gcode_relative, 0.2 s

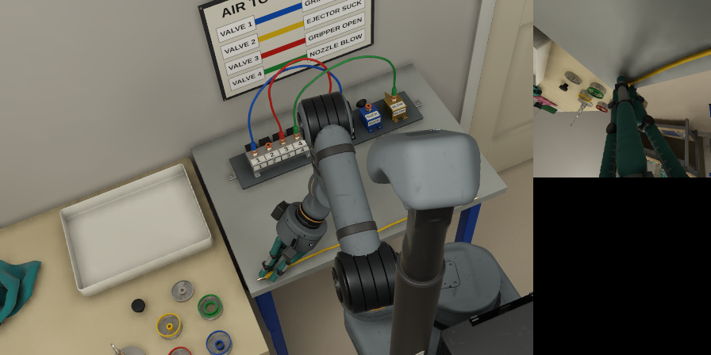R 380 276 20, -2 58 -82, 1 -82 -58, 16. Base. Camera -339 367 1403, 57 -11 -81, -35 -93 -13

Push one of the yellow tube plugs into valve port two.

G91 G1 X0.0 Y0.0 Z0.0 A0.0 B0.0 C0.0 S12.3
